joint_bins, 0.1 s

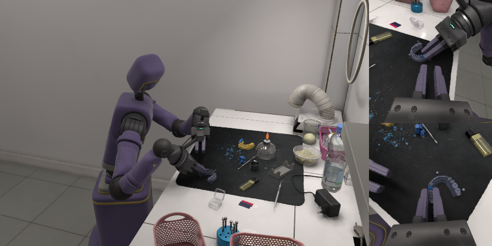R joints -1 56 63 123 91 -90 168, 352 -345 29, 72 27 -64, 36 -93 0, 9. L joints 75 -24 -42 82 63 -71 158, 353 -270 65, -10 -92 -38, -99 11 0, 13. Torso joints 78. Camera 271 -1286 643, 2 91 -42, 100 -4 -2

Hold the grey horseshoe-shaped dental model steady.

128 128 128 128 128 128 128 0 128 128 128 128 128 128 128 49 128
